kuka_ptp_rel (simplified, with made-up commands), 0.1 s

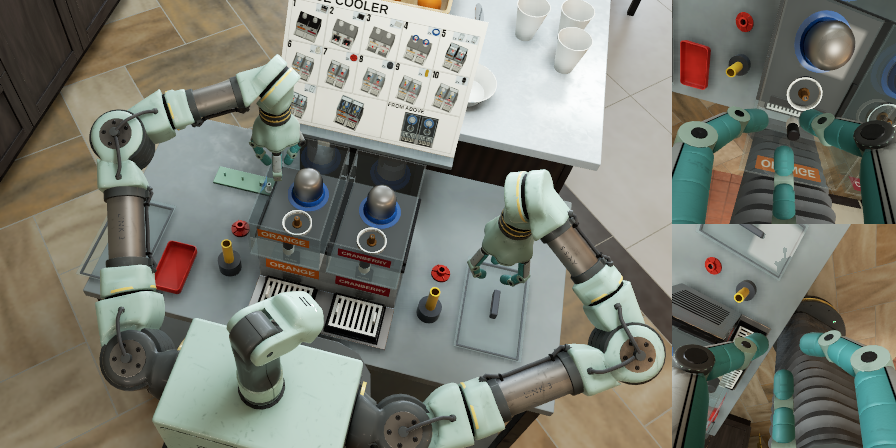R joints 112 62 -81 113 -126 146 -2, 392 -329 405, 1 0 -100, -100 0 -1, 31, tips 0 -23 147, 20 12 147, -21 12 147. L joints 113 26 -95 85 -111 120 -25, 526 132 390, 1 0 -100, 74 -68 0, 31, tips 0 23 147, 20 -12 147, -20 -12 146. Torso joints 384. Base. Camera -300 -156 1512, 54 10 -84, 25 -97 4

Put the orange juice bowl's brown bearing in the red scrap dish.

R: PTP_REL {A1 0.00, A2 -0.01, A3 0.06, A4 0.10, A5 0.03, A6 0.04, A7 0.10}
R: GRIP(30.9)
L: PTP_REL {A1 -2.15, A2 -0.26, A3 0.38, A4 1.98, A5 -0.83, A6 -1.69, A7 3.00}
L: GRIP(30.9)
